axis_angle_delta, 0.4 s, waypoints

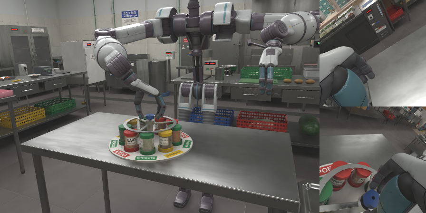R 724 -23 135, 1 1 -100, -44 90 1, 50, tips 21 23 153, 29 93 154, 6 93 154. L 578 439 249, 0 0 -100, -100 0 0, 75, tips 21 -11 153, 30 -105 155, 6 -106 155. Base. Camera 1666 423 445, -89 -37 -25, -38 92 -3

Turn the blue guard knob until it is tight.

right position: 0.0 0.0 -0.1; rotation: -0.02 0.00 1.00 47.5; gripper: 5.0; thumb: 0.0 -0.1 0.0; index: 0.0 0.1 0.0
left position: 0.0 0.0 0.0; rotation: -0.98 -0.19 -0.09 0.1; gripper: 7.5; thumb: 0.0 0.0 0.0; index: 0.0 0.0 0.0; middle: 0.0 0.0 0.0
base: 0.0 0.0 0.0
